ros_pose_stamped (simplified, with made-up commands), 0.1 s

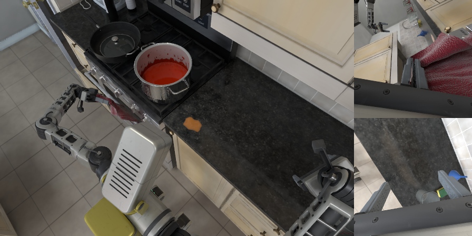R 470 -371 1328, 46 20 -87, 87 -29 39, 99. L 258 496 1033, 37 -93 1, 55 21 -80, 2. Camera 68 -254 1996, 33 38 -86, 70 -71 -5
right_pose: {position: {x: 0.4703, y: -0.3708, z: 1.3278}, orientation: {x: 0.764, y: 0.592, z: 0.249, w: 0.064}}
right_gripper: {position: 0.0990}
left_pose: {position: {x: 0.2575, y: 0.4956, z: 1.0329}, orientation: {x: 0.090, y: 0.698, z: -0.621, w: 0.345}}
left_gripper: {position: 0.0019}

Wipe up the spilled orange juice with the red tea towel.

right_pose: {position: {x: 0.4703, y: -0.3709, z: 1.3296}, orientation: {x: 0.764, y: 0.592, z: 0.249, w: 0.063}}
left_pose: {position: {x: 0.2577, y: 0.4954, z: 1.0357}, orientation: {x: 0.090, y: 0.698, z: -0.622, w: 0.344}}
left_gripper: {position: 0.0000}
